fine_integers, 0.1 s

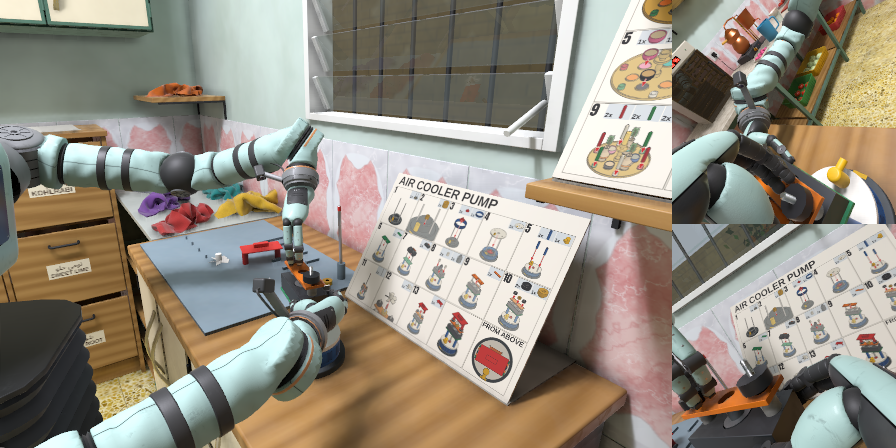R 583 -95 131, -18 95 -26, 98 19 0, 39, tips 12 16 104, 17 67 105, 3 68 106. L 570 -14 179, 0 0 -100, 16 99 0, 45, tips 3 -4 105, 17 -62 105, 3 -62 105. Base. Camera 494 -707 464, 20 93 -32, 98 -21 -1
58320,-9518,13096,-12365,-15030,-9513,3943,1232,1557,10380,1678,6735,10542,329,6786,10621,56974,-1438,17910,-2560,-31270,37,4519,345,-398,10502,1728,-6162,10541,337,-6192,10532,0,0,0

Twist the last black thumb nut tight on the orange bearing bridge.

58228,-9651,13047,-12286,-15053,-9419,2457,1584,5315,8777,1680,3974,9761,398,5421,10348,56880,-1380,17938,2223,-31254,-92,3377,1245,-1598,10502,1727,-6162,10539,339,-6198,10528,-9,5,-2
